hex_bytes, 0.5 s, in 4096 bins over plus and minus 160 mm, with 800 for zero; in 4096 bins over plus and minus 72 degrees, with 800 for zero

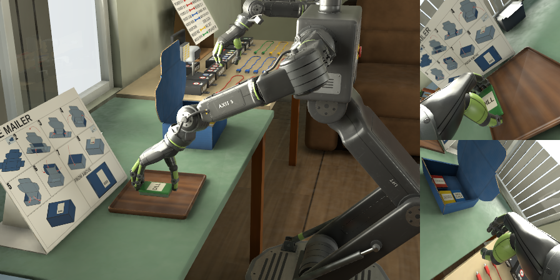R 68 541 2150, 1 100 1, -95 2 -31, 40, tips 15 19 124, 21 74 125, 4 74 125, -12 75 122, -28 77 109. L -142 662 1349, 0 100 -1, 97 0 -23, 74, tips 16 -2 125, 21 -91 126, 4 -92 125, -12 -92 122, -28 -88 110. Base. Camera 727, 0 37 93, 100 1 0

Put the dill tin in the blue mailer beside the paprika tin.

8017F87FE800800800948800800800800800800800800800800800800800800800BE56F84848047FDA4861880080080080080080080C8037FF800800800800800800800800800
